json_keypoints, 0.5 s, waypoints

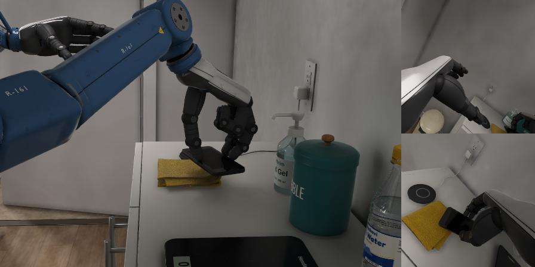R 782 17 89, -1 0 -100, 95 30 -1, 50, tips 20 30 176, 34 99 178, 9 104 178, -14 61 80, -31 59 73. L 489 420 252, 80 -54 -24, -59 -74 -30, 136, tips 21 15 175, 30 -148 177, 6 -149 178, -18 -150 173, -40 -147 146. Camera 652 -853 386, 11 95 -29, 99 -10 3
{"right": {"points": [782.9, 16.4, 209.4, 748.8, 6.2, 89.6, 815.1, 27.3, 89.2], "thumb": [19.7, 30.4, 176.4], "index": [33.6, 99.0, 177.6], "middle": [9.2, 103.6, 178.2], "ring": [-14.0, 61.2, 80.2], "little": [-31.1, 59.0, 72.7]}, "left": {"points": [392.1, 485.2, 281.2, 442.1, 362.0, 228.1, 535.0, 478.3, 275.6], "thumb": [21.3, 15.4, 175.3], "index": [29.9, -148.4, 177.0], "middle": [5.7, -149.0, 177.9], "ring": [-17.8, -149.9, 172.6], "little": [-39.9, -147.0, 145.9]}}

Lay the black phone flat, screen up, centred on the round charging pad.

{"right": {"points": [772.6, 159.9, 212.9, 752.9, 139.3, 93.1, 787.7, 181.7, 92.7], "thumb": [23.3, 58.4, 169.5], "index": [32.5, 88.1, 174.8], "middle": [8.1, 88.5, 173.2], "ring": [-14.4, 60.7, 80.7], "little": [-29.9, 59.0, 73.4]}, "left": {"points": [392.3, 485.3, 281.0, 442.4, 362.1, 227.8, 535.3, 478.4, 275.6]}}
